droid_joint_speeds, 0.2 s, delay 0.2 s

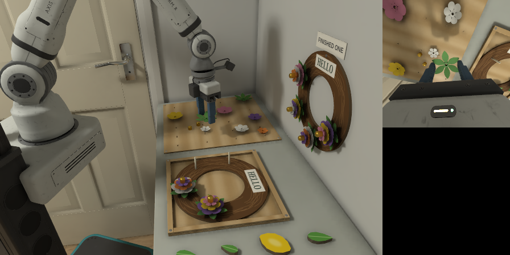R joints 61 30 117 0 32 -18, 286 -410 82, 0 -1 -100, -69 -72 0, 55. Torso joints 526. Base. Camera -473 -663 499, 81 33 -50, 33 -94 -8

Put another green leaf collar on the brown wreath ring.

[0.51, -0.09, 0.19, 0.00, -0.12, -0.73, 0.51, 0.000, 0.000, 0.000, 0.00]
